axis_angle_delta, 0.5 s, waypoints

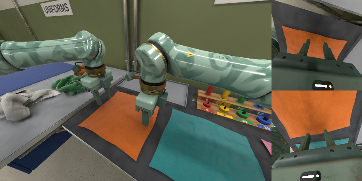R 499 59 50, 0 -1 -100, 99 -13 0, 45. L 527 270 50, 0 0 -100, 99 -13 0, 45. Base. Head 20 36. Camera 287 30 316, 76 28 -58, 34 -94 0

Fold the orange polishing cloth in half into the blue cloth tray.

right position: -0.2 0.0 -3.5; rotation: 0.71 -0.32 -0.62 0.1
left position: -0.1 0.0 -3.6; rotation: -0.56 -0.66 -0.49 0.1; gripper: 4.6
base: 0.0 0.0 0.0
